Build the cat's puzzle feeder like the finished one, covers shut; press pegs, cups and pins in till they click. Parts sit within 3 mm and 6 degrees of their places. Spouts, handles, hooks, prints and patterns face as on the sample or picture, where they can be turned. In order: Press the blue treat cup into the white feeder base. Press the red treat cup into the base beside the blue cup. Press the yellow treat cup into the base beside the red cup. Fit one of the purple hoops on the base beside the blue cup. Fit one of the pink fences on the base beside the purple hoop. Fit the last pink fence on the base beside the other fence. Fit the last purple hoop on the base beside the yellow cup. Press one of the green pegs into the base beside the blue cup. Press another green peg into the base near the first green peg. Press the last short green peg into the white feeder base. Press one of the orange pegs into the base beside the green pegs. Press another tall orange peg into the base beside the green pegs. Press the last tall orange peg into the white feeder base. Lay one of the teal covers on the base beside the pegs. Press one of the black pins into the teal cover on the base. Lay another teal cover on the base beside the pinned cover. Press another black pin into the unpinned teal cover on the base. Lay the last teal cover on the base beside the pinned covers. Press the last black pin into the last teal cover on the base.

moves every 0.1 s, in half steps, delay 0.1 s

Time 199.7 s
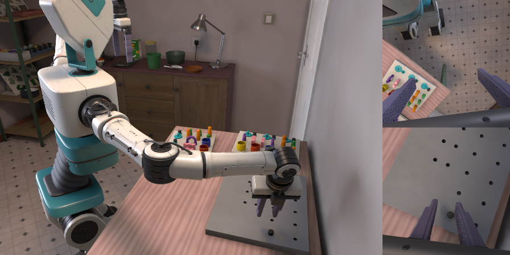C527 R560667434501593536600501494036e484602408 L426588598500600500444500583128e360547622

R512500487
hold
R502500501
hold
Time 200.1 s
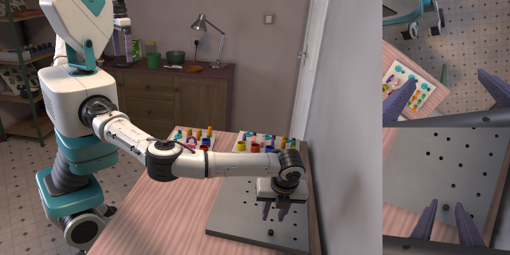C527 R563667431503594534600500491036e485602409 L426588598500600500444500583128e360547622

hold
R501520498
R503540497
R503554497
R503554499
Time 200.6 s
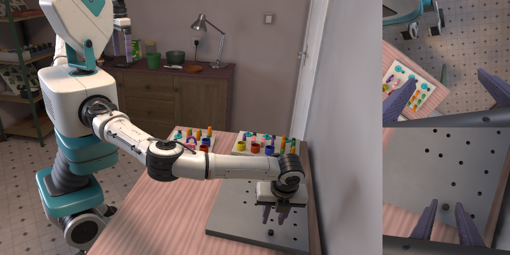C527 R563672430503594534600500491036e486603410 L426588598500600500444500583128e360547622

R501544498
R500530500
R500516500
hold
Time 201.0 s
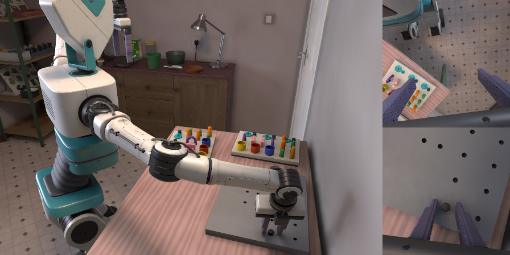C527 R563682430503594534600500491036e487604411 L426588598500600500444500583128e360547622

hold
R500504500500500500464
hold
hold
hold
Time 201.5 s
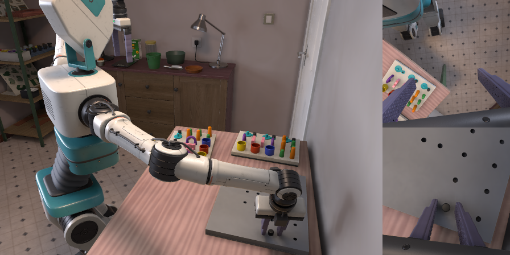C527 R563682430503594535600500491035e487604411 L426588598500600500444500583128e360547622

hold
hold
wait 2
R500486500
R500462500
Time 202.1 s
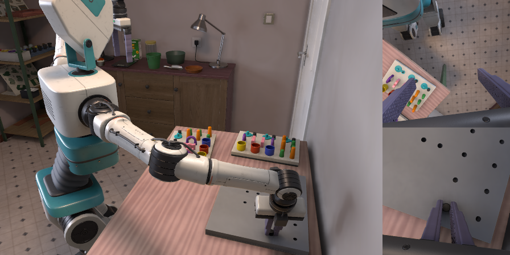C527 R563682430503594535600500491016e487604411 L426588598500600500444500583128e360547622

R500430500
R496410505
R482416527
R468434552500498500500
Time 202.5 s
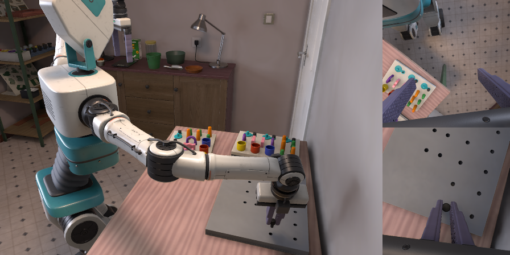C527 R562666431504594534600499491016e484602408 L426588598500600500444500583128e360547622

R456464571500496500500
R446488584
R444500589501496503500
R444502589
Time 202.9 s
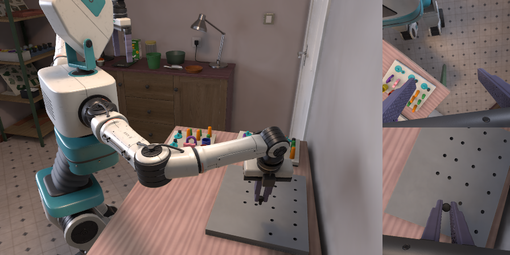C527 R554659445504594533600499492016e479603404 L426588598500600500444500583128e360547622

R444502589502496501500
R442500589502496501500
R440500588502496501500
R442500589502496501500
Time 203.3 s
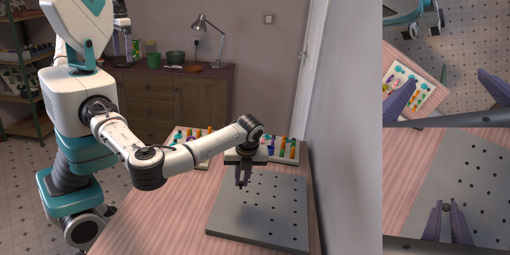C527 R541659465503594533600499495016e476603403 L426588598500600500444500583128e360547622

R442500589501496503500
R440502588501496503500
R441500586502496501500
R441500586502496501500
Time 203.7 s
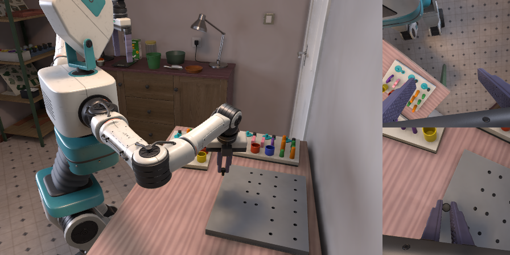C527 R527659487501594533600499498016e480602405 L426588598500600500444500583128e360547622

R441500586502496501500
R442500584502496501500e540488534 Le500500500
R439498585502496501500
R440498583502496501500
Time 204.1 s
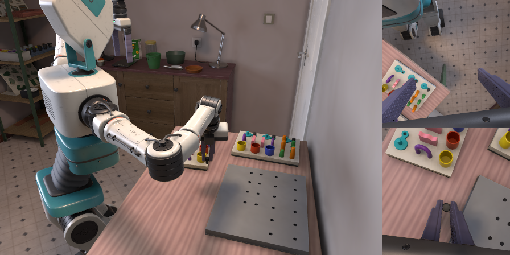C527 R515659503500594534600500501016e487601411 L426588598500600500444500583128e360547622

R437502584502496501500
R439500585502496501500
R438500583500496500500e551480575
R436500582500496500500e548478583
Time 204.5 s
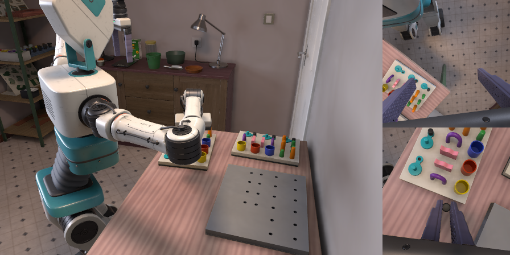C527 R500659524499594534600500504016e501596428 L426588598500600500444500583128e360547622

R435498584502496501500e543476591
R436500582
R439506581502496501500
R443518576
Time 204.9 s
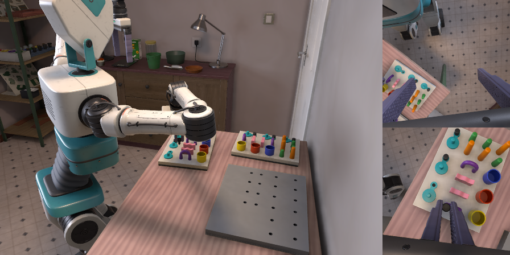C527 R487659540498594534600500506016e508593445 L426588598500600500444500583128e360547622

R458546554
R477570530
R491564511502498501500e505528519
R499544502
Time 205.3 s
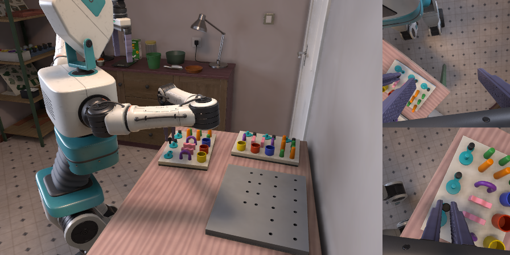C527 R478671553497594534600500508016e512597463 L426588598500600500444500583128e360546622

R501522498
hold
hold
hold
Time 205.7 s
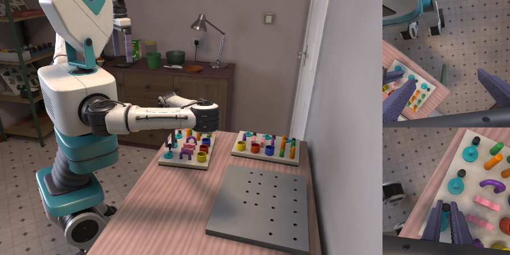C527 R478675553497594535600500508016e512598463 L426588598500600500444500583128e360546622

R502504496
R503508493
R502512494
R502516496
R501518498
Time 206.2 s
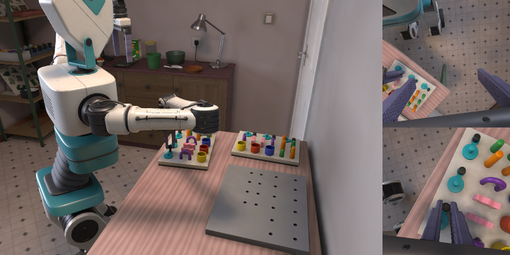C527 R478677552497594535600500508016e512600462 L426588598500600500444500583128e360546622

R502516501
R500512500
hold
hold
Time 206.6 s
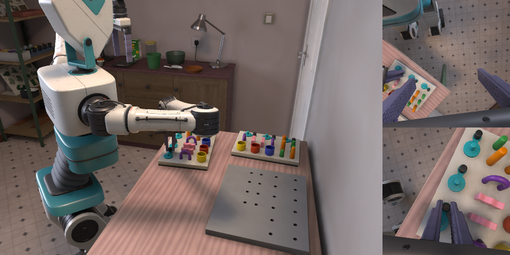C527 R478679552497594535600500508016e512601462 L426588598500600500444500583128e360546622

R500504500498500499510
hold
hold
hold
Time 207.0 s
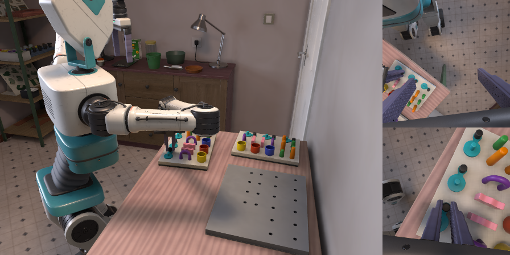C527 R478679552497594534600500509016e512601462 L426588598500600500444500583128e360546622

hold
hold
hold
R500496500492500499500
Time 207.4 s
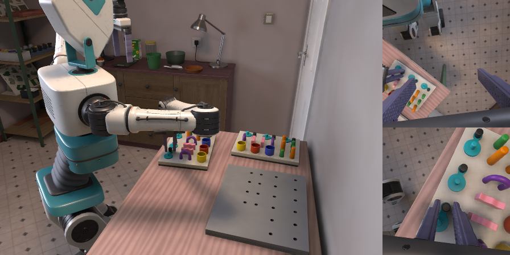C527 R478680552497594534600500508026e512601462 L426588598500600500444500583128e360546622

R501492498481500499500
R501488498468500498500
R502486496458500496500
R500486496463500496500
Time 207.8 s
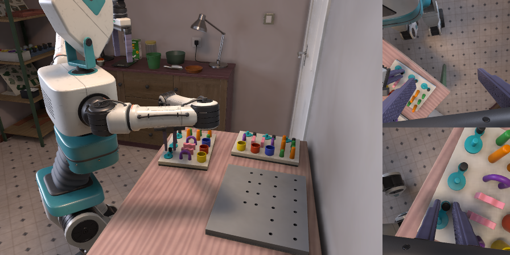C527 R478678551499599517600500508026e512596477 L426588598500600500444500583128e360546622

R499488497475500498474
R499494497487500499500
hold
hold
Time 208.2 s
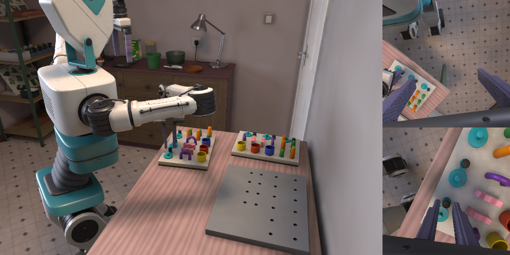C527 R478676551500600500600500508020e510594484 L426588598500600500444500583128e360546622

hold
hold
R500502500
R500510500
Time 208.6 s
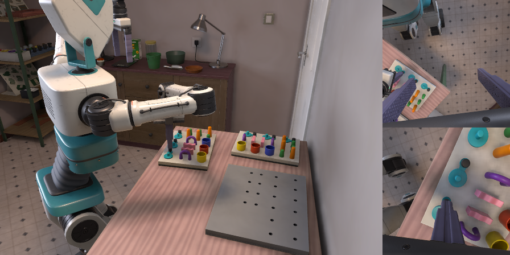C527 R478676551500600500600500508000e510594484 L426588598500600500444500583128e360546622

R501520498
R501526498497500501500
R502534496
R500540494497500501500
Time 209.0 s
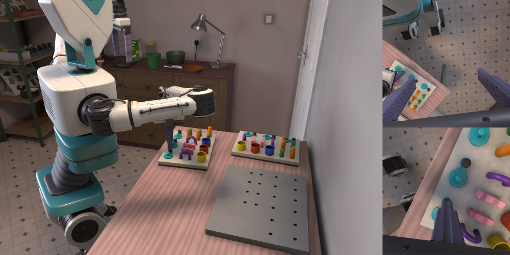C527 R478678551500600500600500508000e510595484 L426588598500600500444500583128e360546622

R502502501500500500510
R502502501500500500505
hold
hold
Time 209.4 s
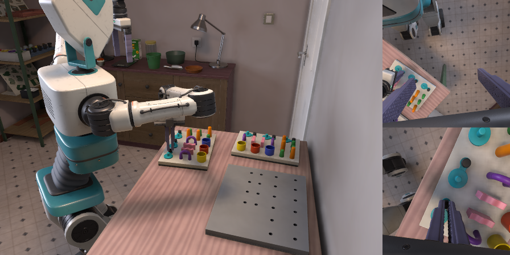C527 R478678551500600500600500508010e510596485 L426588598500600500444500583128e360546622

hold
hold
R498492499
R498484499
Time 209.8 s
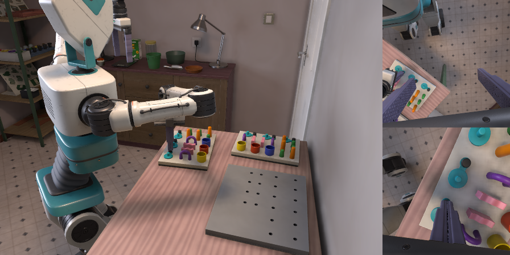C527 R478678551500600500600500508000e510596485 L426588598500600500444500583128e360546622

R500480500
R500476500
R499450497
R498422495500500500540
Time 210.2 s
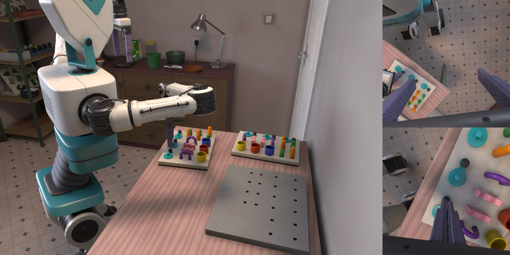C527 R478671550500600500600500508000e510592483 L426588598500600500444500583128e360546622

R492410484500500500540
R485410472500500500540
R480416464500500500540
R480424459498500499540
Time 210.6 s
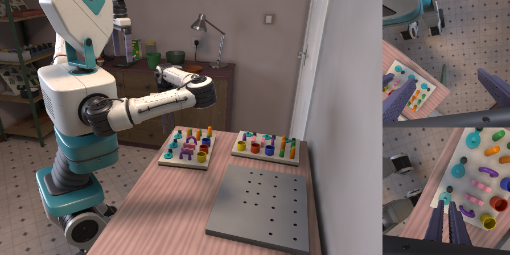C527 R476653546500600501600500508021e510585479 L426588598500600500444500583128e360546622

R483444467497500501540e493464475
R488464478499500502540e494476482
R494482489499500502539
hold
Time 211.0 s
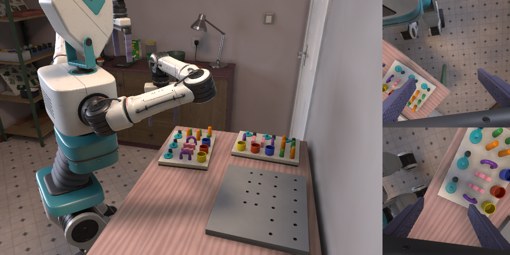C527 R472642540500600500600500509101e508577474 L426588598500600500444500583128e360546622

R502500501498500499500
hold
hold
hold
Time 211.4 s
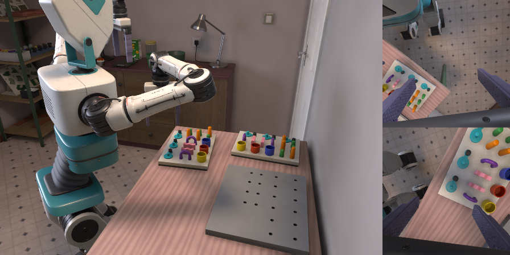C527 R472642540500600499600500508110e508577474 L426588598500600500444500583128e360546622

hold
hold
hold
hold
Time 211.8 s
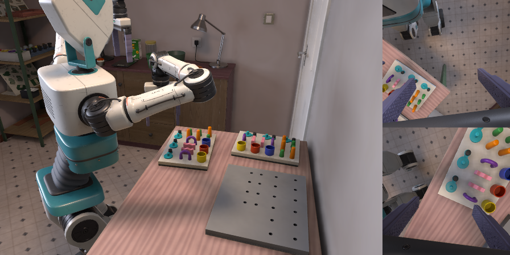C527 R473642540500600499600500508110e508577474 L426588598500600500444500583128e360546622

hold
hold
hold
hold
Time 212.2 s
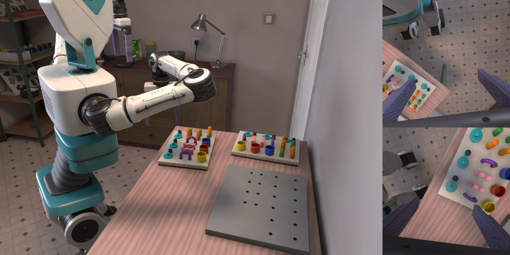C527 R473642540500600499600500508110e508577474 L426588598500600500444500583128e360546622

done
